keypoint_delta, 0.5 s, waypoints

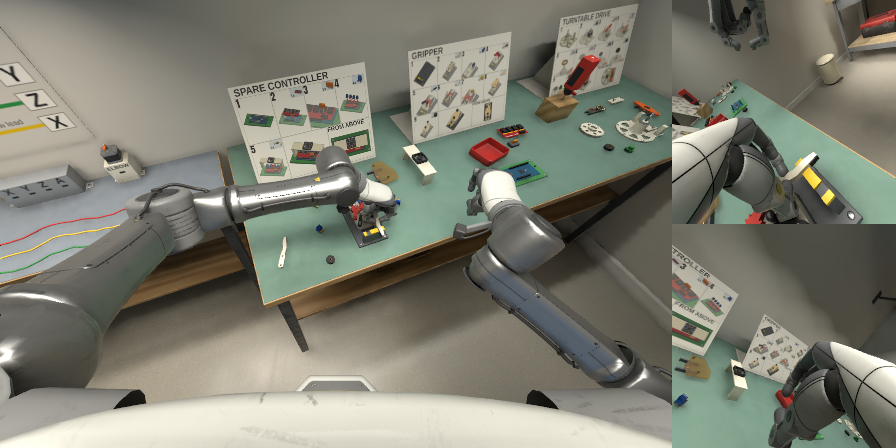R 311 490 419, 9 87 49, 15 -50 85, 6, tips 17 35 122, 19 67 123, 6 47 80, -11 43 71. L 115 634 452, 5 100 -1, -99 4 -14, 0, tips 18 -39 122, 19 -61 123, 7 -48 69, -11 -46 61. Base. Head 0 55. Camera 1531, 0 82 57, 100 0 0

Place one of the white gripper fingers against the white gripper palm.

R500500500500497503499502496t500500500i500500500m500500500r500500500 L498500498495500500504500501t500496499i501505497m500500500r500500500 B500500500 E501500
